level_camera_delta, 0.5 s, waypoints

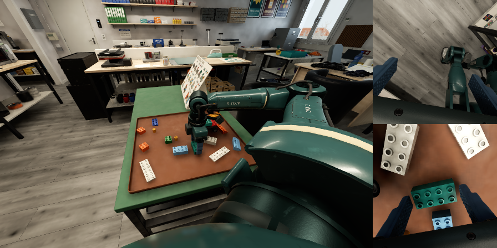R 43 405 384, 1 100 0, 24 -1 -97, 72. L -407 274 -142, 0 100 1, 71 0 70, 110. Base. Head -44 37. Camera 1297, 0 60 80, 100 0 0

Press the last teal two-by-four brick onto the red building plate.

R500509500500501500460 L500500500499501500500 E504500
